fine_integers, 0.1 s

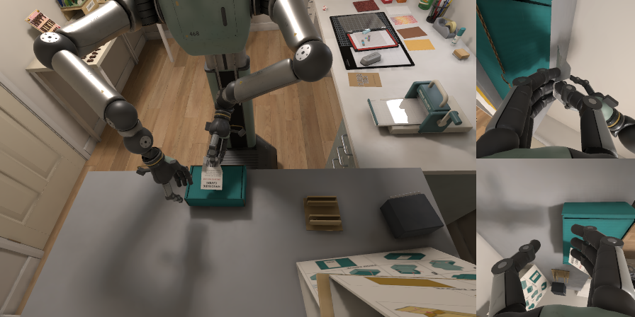R 627 -93 961, 18 26 -95, -98 0 -18, 50, tips 0 -35 145, 23 33 147, 0 33 146, -23 33 146. L 505 2 963, 88 -20 -42, 43 0 90, 0, tips 0 7 143, 23 -2 145, 0 -7 147, -23 -2 145. Base. Camera 981 195 1666, -56 -12 -82, -5 99 -11
62691,-9287,96126,-20198,19772,820,4952,0,-3457,14463,2303,3296,14666,0,3265,14639,-2303,3266,14618,50465,237,96335,15756,13897,7816,0,0,692,14325,2303,-162,14516,0,-706,14667,-2303,-223,14464,0,0,0

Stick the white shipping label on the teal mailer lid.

62695,-9368,96115,-20206,19774,810,4994,0,-3496,14468,2303,3342,14635,0,3254,14646,-2303,3277,14611,50331,-1969,94690,15474,13516,8197,0,0,364,14104,2303,-205,14426,0,-15,14374,-2303,-278,14460,3,9,2
